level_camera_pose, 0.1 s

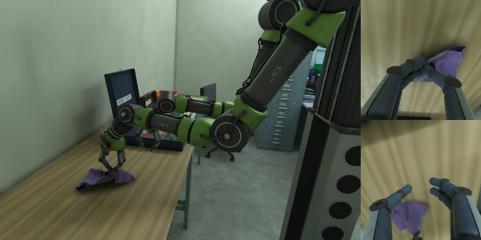R -131 440 945, -8 100 3, 95 8 -30, 35, tips 0 -27 145, 12 26 147, -12 26 147. L -232 450 745, -3 100 2, -99 -3 10, 0, tips 0 8 144, 12 -3 147, -12 -2 145. Base. Camera 1356, 1 31 95, 100 -5 0
R467610486492600503595508470035t500500500i500500500m500500500 L442612436497600502401497510000t500500500i500500500m500500500 B500500500

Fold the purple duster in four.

Rt500499500i500501500 L443604438494600504401493510000t500472483i500525485m500521488
